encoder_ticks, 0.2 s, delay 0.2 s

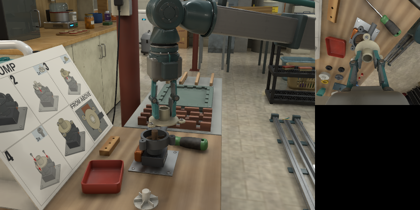R joints -27 99 198 198 0 -99 -93, 804 384 145, 0 0 -100, -86 -50 0, 29. Torso joints 514. Base. Camera 678 1035 407, 20 -92 -35, -98 -21 0
1740,3170,198,198,2048,926,988,29,514,0,0,2048

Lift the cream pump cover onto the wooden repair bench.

1706,3147,163,163,2048,948,1022,0,514,0,0,2048
